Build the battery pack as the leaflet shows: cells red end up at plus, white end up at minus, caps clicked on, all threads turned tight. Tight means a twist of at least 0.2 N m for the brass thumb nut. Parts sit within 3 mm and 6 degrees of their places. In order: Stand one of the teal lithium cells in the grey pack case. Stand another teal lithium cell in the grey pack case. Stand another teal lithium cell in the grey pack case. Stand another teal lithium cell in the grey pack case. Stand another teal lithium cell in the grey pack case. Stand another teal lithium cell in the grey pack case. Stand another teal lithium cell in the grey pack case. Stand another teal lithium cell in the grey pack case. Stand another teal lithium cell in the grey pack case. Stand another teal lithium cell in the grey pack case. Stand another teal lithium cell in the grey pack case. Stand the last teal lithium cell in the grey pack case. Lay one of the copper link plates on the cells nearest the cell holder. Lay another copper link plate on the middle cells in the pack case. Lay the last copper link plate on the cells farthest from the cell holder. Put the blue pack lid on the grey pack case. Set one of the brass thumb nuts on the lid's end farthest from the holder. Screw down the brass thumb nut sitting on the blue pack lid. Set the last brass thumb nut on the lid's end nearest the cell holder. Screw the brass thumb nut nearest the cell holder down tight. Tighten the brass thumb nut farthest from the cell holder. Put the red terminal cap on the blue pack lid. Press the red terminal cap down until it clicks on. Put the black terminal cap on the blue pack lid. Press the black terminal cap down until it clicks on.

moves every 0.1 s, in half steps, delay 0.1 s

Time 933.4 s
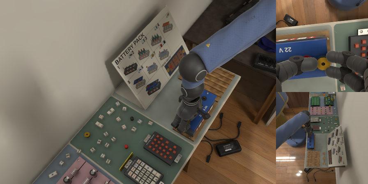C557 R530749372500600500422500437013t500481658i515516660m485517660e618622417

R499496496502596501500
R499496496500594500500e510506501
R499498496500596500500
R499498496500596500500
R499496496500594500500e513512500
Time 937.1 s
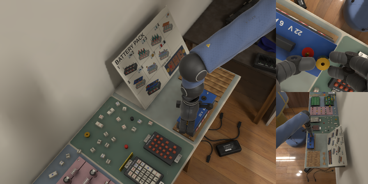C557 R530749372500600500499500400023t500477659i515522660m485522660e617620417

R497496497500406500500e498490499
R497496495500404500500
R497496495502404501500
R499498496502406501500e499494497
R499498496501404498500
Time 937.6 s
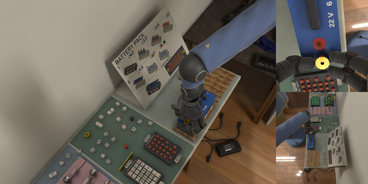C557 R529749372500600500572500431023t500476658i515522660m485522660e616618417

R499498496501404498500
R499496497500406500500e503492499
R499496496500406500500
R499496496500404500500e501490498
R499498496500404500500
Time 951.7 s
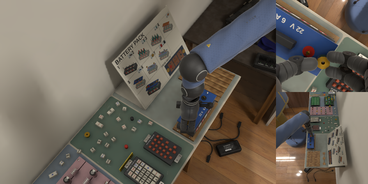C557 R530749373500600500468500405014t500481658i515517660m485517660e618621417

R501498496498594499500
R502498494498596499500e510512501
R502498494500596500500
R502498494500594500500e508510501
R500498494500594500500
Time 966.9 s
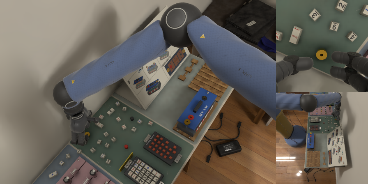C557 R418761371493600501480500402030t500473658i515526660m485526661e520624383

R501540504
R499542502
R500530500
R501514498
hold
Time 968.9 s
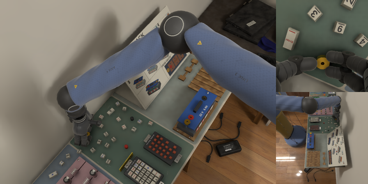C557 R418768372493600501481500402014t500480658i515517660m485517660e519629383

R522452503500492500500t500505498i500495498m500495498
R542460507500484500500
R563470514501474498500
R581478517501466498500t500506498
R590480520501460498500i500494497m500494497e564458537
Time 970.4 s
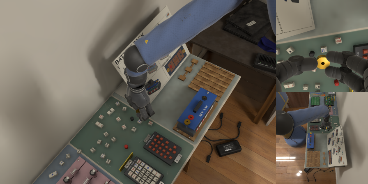C557 R484749389495600497570501429013t500481658i515516661m485516660e578604410

R594480522501460496500e593506519
R594480522501460496500e596508516
R594478522501460498500e601512513
R594480522501460498500e596504508
R594480522501460498500e599510505
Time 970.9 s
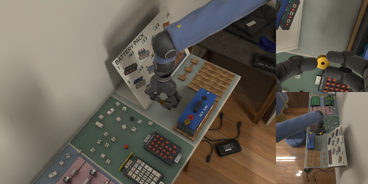C557 R510744396497600496592501461013t500481658i515516661m485516660e607605414

R594480520501460498500e600522503
R594478522501460498500
R593478524501460498500
R594480520501460498500
R591480519501460498500e593522486
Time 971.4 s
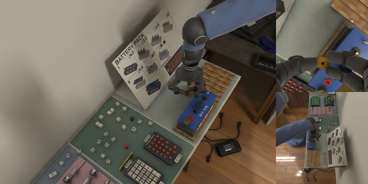C557 R537739403499600496600501499013t500481658i515516661m485516660e635606413

R586480519501462498500t500506498i500493496m500493496e593526484
R574484517501470498500
R555488511501476498500
R534500507501484498500
R518510504501492498500
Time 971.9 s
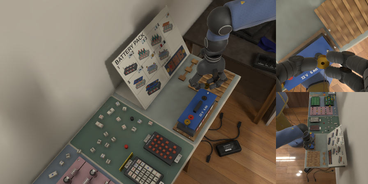C557 R555736408500600496597501526013t500481658i515516660m485516660e654610409

R508510501501496498500
hold
hold
hold
R502516494
R504538493
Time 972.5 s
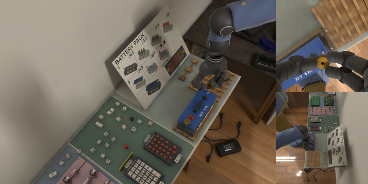C557 R556738408501600496596500527013t500481658i515516660m485516660e654612409

R504542495
R501534496502500501500
R499522496
R501512496
R501504496e500500500
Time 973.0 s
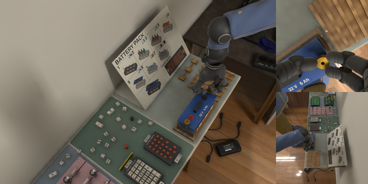C557 R557748408501600496596500527013t500481659i515516660m485516660e653616410

hold
hold
R499500496500520500500
R499500496500542500500
R499500496500566500500
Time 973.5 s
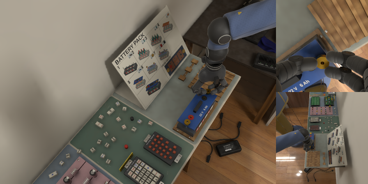C557 R557748408501600496599500517013t500480659i515516660m485516659e653616410

R499500497500584500500e518516497
R499500497500594500500
R499500497500596500500e516514497
R499500497500594500500
R499500497500590500500
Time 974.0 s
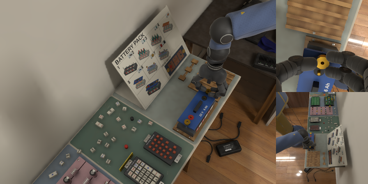C557 R557748408498600497585500448013t500480659i515516660m485516659e656619410

R499500497502572501500e513512498
R499500497502548501500
R499500497500526500500
Rt500506497m500494498
hold
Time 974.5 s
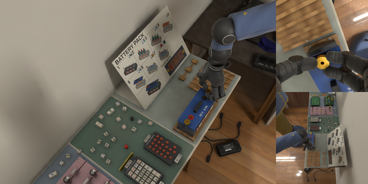C557 R557748408497600499544500410013t500480659i515516660m485516659e658621409

hold
Rt500504498i500496498m500497499
Rt500501500i500499500m500499500
Rt500499500i500501500m500501500
Rt500497500i500503500m500503500
R499500497t500496500i500504500m500504500
hold
Ri500503500m500503500
hold
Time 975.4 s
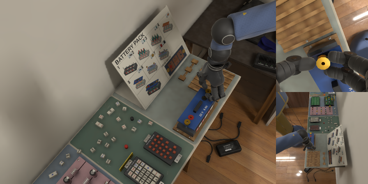C557 R556749408497600499543500410022t500476659i515521660m485520659e658621409

hold
R501494498503500499500m500501501
R501492498503500497500t500501500
R501492498502500494500
R499494497501492496500
R499496497501474498500
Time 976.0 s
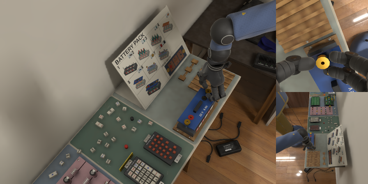C557 R557748408499600500544500410023t500477659i515522660m485522660e656620410

R501498498501452498500e496494501
R499498496503428499500
R497496495502410501500e498492499
R497496495500404500500
R499496497500404500500
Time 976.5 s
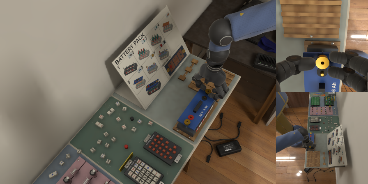C557 R557748408500600501584500445023t500477659i515522660m485522660e655618410

R499498496500404500500e498492499
R499498496500404500500
R499496496503404499500
R501496496502404501500e499492497
R501496496500406500500
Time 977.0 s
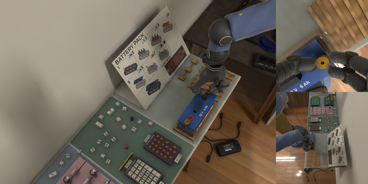C557 R556748408500600501594500534023t500477659i515522660m485522660e653616410

R501496496500408500500
R501496496501408498500e500490500
R501498496501410498500
R499498496500426500500
R499498496500450500500e515526500
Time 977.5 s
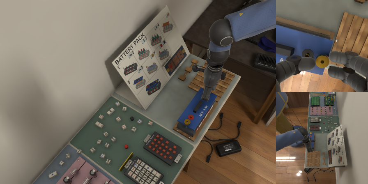C557 R557748407500600500527500596023t500477659i515522660m485522660e652612410

R501496498500472500500
R503498499500490500500
hold
hold
Rt500502500i500498500m500498500
Rt500505500i500495500m500495500
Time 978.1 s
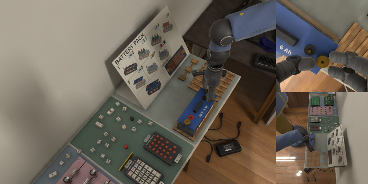C557 R557748407500600500509500600023t500477659i515522660m485522660e654615410

Ri500495500m500495500
Rt500499500i500495500m500495500
Ri500499500m500495500
Rm500495500
Rm500498500
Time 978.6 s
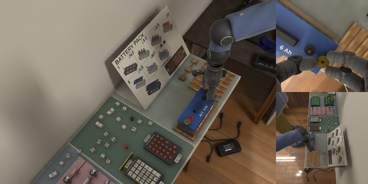C557 R557748407500600500509500600016t500478659i515518661m485516660e654615410

Rt500503499i500498499m500499499
Rt500505498i500496498m500498498
Rt500506497i500494497m500496497
Rt500504498i500495498m500497498
R497496495500514500500t500505498m500496498
R497496495500534500500i500494498
R497498497500560500500m500495498
R495498496500582500500t500505498i500493496
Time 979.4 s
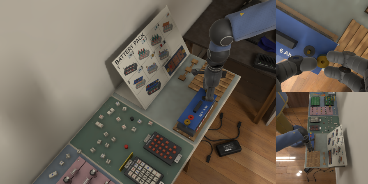C557 R557748407500600500527500596014t500480658i515517661m485515660e654616410

R495498496500592500500t500506498i500492496m500494497e504512501
R497498497500596500500
R496498499500596500500e506510500
R496498499500596500500
R498498499500598500500e506512500
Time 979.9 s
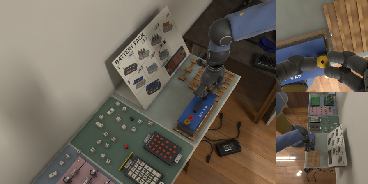C557 R556748408500600500591500541014t500480658i515517661m485515660e655619410

R498498499500596500500
R498498499500596500500e506510500
R500498500500596500500
R500498500500596500500
R500498500500596500500e504510499
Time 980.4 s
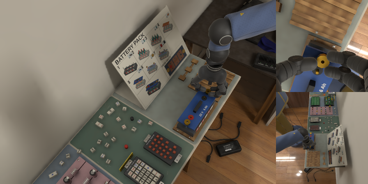C557 R556748408500600500592500460014t500480658i515517661m485515660e655621410

R500498500500596500500
R502498501500596500500
R503498499500596500500e507508498
R503498499500594500500
R503498499500594500500
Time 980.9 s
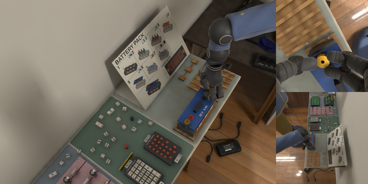C557 R556748408500600500515500401014t500480658i515517661m485515660e657624410

R503498497500594500500e509512499
R503498497500596500500
R503498497500596500500e504508499
R502498494500594500500
R502500494500594500500
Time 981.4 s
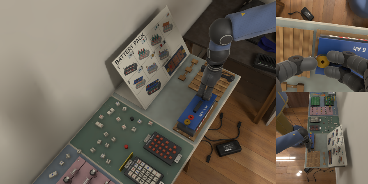C557 R557748408500600501431501427014t500480658i515517661m485515660e657626410

R502498494499596502500e509508497
R502498494499596502500
R501498492498594499500
R501498492498594499500e506508500
R499500491500596500500e506506500
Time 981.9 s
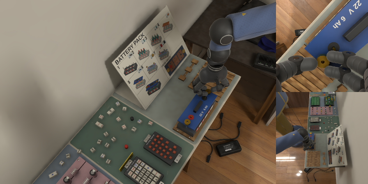C557 R557748408500600500400500510014t500480658i515517661m485515660e658628410

R499500491500596500500e504512499
R499500491500594500500e504514499
R498498493500594500500e506508500
R498500493500588500500
R498500493500566500500
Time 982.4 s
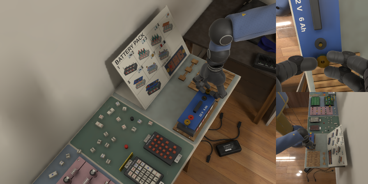C557 R557748408500600500446500584014t500480658i515517661m485515660e658629410

R498498493499542502500
R497498495500520500500
R497500495500506500500
hold
hold
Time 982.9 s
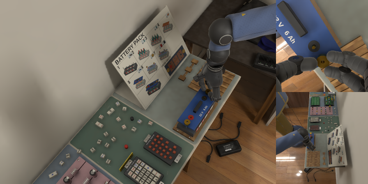C557 R557748408500600500472500596014t500480658i515518661m485515660e659631410

Rt500503499i500494497m500495498
Rt500501499i500498499m500499499
Rt500499500i500501500m500501500
Rt500498500i500503500m500503500
R497498495t500496500i500504500m500504500
Rt500496500i500504500m500504500
Rt500498500i500503500m500504500
hold
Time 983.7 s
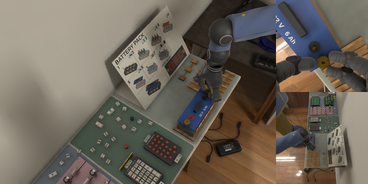C557 R557748407500600500472500596022t500476658i515522661m485520660e659631410

R501496498502496501500
R501496498502478501500m500502500e501496498
R501496496500456500500
R501496498500432500500i500500499
R501496498501416498500t500500501e502494501
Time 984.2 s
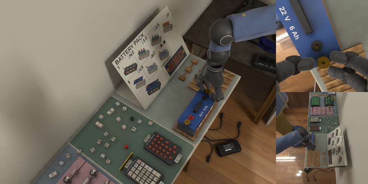C557 R557748407500600500443500582024t500476658i515523661m485522660e659630410

R503498499501410498500
R500498500500408500500
R501498498500410500500e503494499
R501496498502410501500
R499496497502408501500
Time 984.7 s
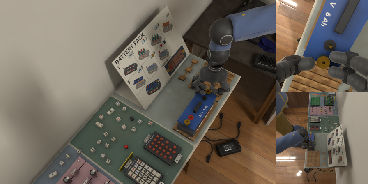C557 R557748408500600500400500509024t500476659i515523660m485522660e659628410

R498496499501406498500e497492501
R498496499501406498500
R498496499500406500500
R501498498500404500500e503496499
R501498498502404501500
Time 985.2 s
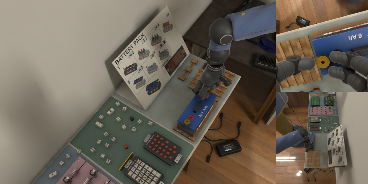C557 R557748408500600500425500434024t500476659i515523660m485522660e658626410

R497496497502404501500
R497496497501404498500e493492502
R496498499501406498500
R496498499500406500500e500492500
R499498497500404500500
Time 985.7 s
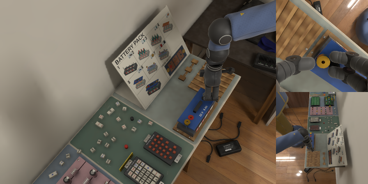C557 R556748408500600500506500400024t500476659i515523660m485522660e656624410

R501496496502404501500
R499496496502404501500e498494499
R499496496502406501500
R497496497500406500500
R499498496501404498500e496492501
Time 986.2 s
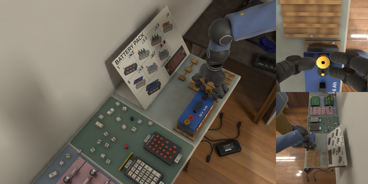C557 R556748408500600500588500452024t500476659i515523660m485522660e656622410

R499498496503404499500
R497496495502404501500
R499496496500404500500e503492499
R501496496500406500500
R501496496500406500500
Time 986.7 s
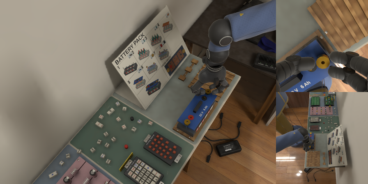C557 R556748408500600500591500540024t500476659i515523660m485522660e655619410

R501498496501404498500e496492501
R501498496503404499500
R499496496500406500500
R501496496500412500500e501492498
R501496498500436500500
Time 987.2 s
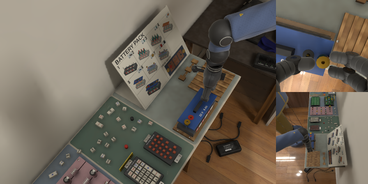C557 R556748407500600500526500597024t500476659i515523660m485522660e654616410

R501498496500460500500
R501498496500482500500
hold
R499496497
hold
hold
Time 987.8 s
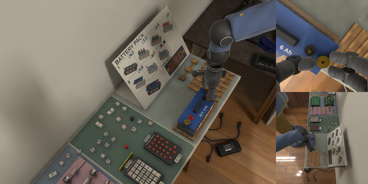C557 R557748407500600500508500600024t500476659i515523660m485522660e654616410

Rt500502500i500498500m500498500
Rt500505500i500495500m500495500
hold
Rt500504500i500495500m500495500
Rt500499500i500495500m500495500
Ri500495500m500495500
Rt500501499i500499499m500499499
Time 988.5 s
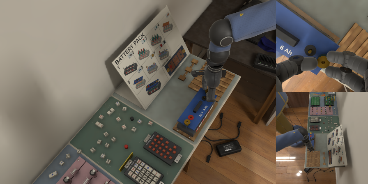C557 R557748407500600500508500600014t500480659i515517660m485517660e654616410

Rt500505497i500498498m500498498
Rt500507496i500496497m500496497
R499498496500514500500
R499498497500534500500t500506497i500494497m500494497
R499496497500558500500
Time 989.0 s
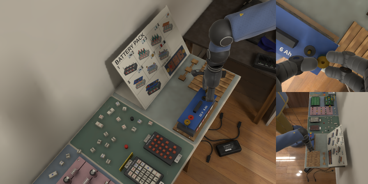C557 R557748407500600500520500598013t500481658i515517660m485516660e654616410

R497496497500580500500e502508501
R497498497500592500500
R496498499500596500500t500506498e502510501
R498498499500596500500
R498498499500596500500
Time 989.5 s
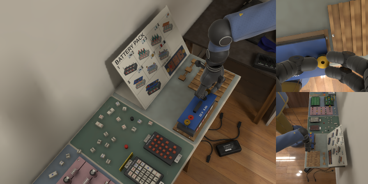C557 R556748407500600500587500550013t500481658i515517660m485517660e654618410

R498498499500596500500e506512500
R500498500500594500500
R500498500500596500500e504510499
R500498500500596500500
R500498500500594500500
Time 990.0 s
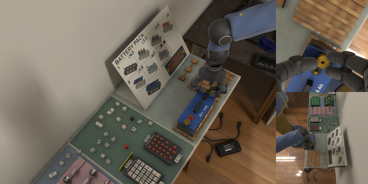C557 R556748408500600500595500470013t500481658i515517660m485517660e655621410

R500498500500596500500e504510499
R501498498500596500500
R501498498500594500500
R503498499500594500500e509510499
R503498499500596500500
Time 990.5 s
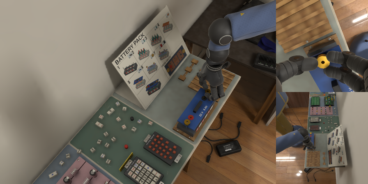C557 R556748408500600500535500406013t500481658i515517660m485517660e656624410

R503498497500596500500e507508498
R503498497500596500500
R501498496500596500500
R501498496500596500500e504510499
R501498496500594500500
